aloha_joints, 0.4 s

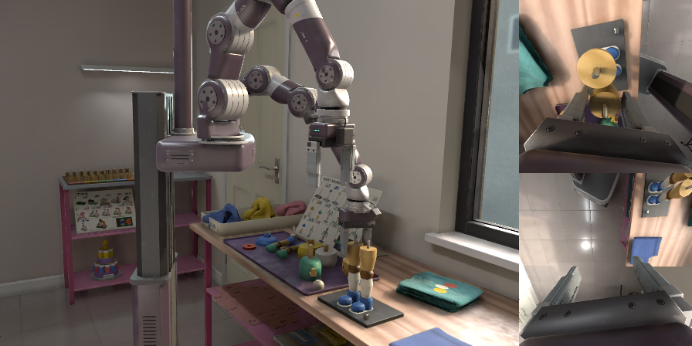R joints 40 9 27 112 0 32 14, 303 -397 440, 0 0 -100, 81 58 0, 94. L joints -34 68 34 45 1 34 131, 452 -75 173, -1 0 -100, -99 -14 1, 57. Torso joints 988. Base. Camera 92 -1397 606, 5 99 -15, 100 -5 1
[-0.589, 1.180, 0.601, 0.783, 0.010, 0.585, 2.291, 0.61, 0.705, 0.151, 0.479, 1.957, -0.002, 0.556, 0.243, 1.00, 0.988, 0.000, 0.000, 0.000]

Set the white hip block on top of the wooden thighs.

[-0.586, 0.986, 0.644, 0.908, 0.010, 0.611, 2.288, 0.61, 0.705, 0.149, 0.479, 1.958, -0.002, 0.556, 0.243, 1.00, 0.988, 0.000, 0.000, 0.000]
